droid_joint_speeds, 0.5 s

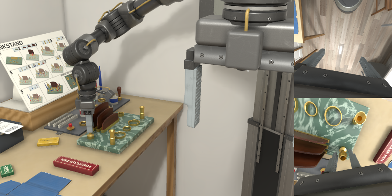R joints 34 56 -56 90 -72 -27 139, 407 -446 868, 0 0 -100, 48 88 0, 34. L joints 121 40 -127 85 -76 25 161, 569 395 1233, 0 0 -100, -50 87 -1, 110. Torso joints 920. Base. Camera 858 633 1398, -52 -79 -34, -83 55 -1

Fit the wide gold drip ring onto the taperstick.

[0.25, 0.42, -0.24, 0.36, -0.01, 0.28, 0.15, 0.53, 0.00, 0.00, 0.00, 0.01, 0.00, 0.00, 0.01, 0.00, 0.002, 0.000, 0.000, 0.000]
